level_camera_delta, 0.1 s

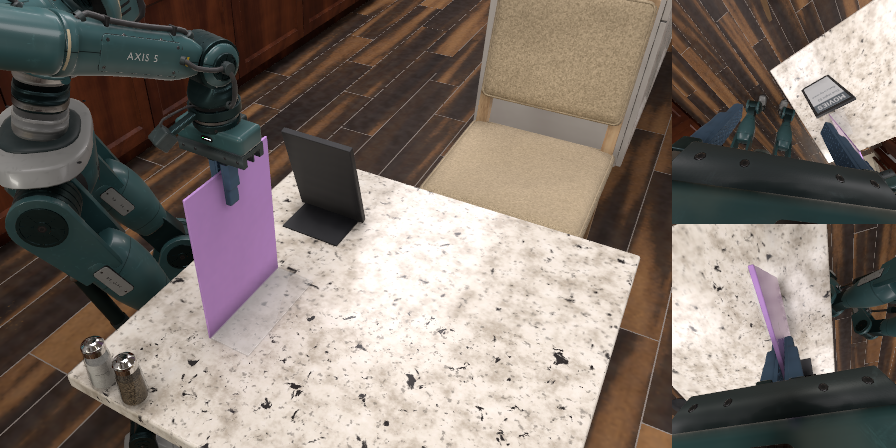R -160 543 749, 1 100 1, -87 0 50, 4. L -54 350 1142, 0 100 0, 26 0 -96, 110. Camera 769, 0 62 78, 100 1 0

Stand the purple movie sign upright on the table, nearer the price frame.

R500500500500500500538 L500500500
